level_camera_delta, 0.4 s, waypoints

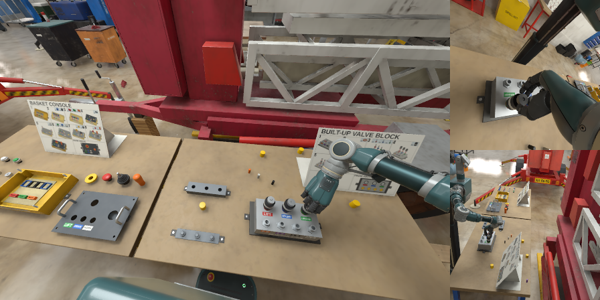R 320 549 209, -1 100 0, -60 0 -80, 24, tips 15 25 124, 24 64 126, 7 63 126, -10 40 66, -22 39 60. Base. Camera 698, 0 76 65, 100 0 0

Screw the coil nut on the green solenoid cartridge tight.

R500499502501601501481t502515497i499492498m499493497r500500496l501500497 B500500500
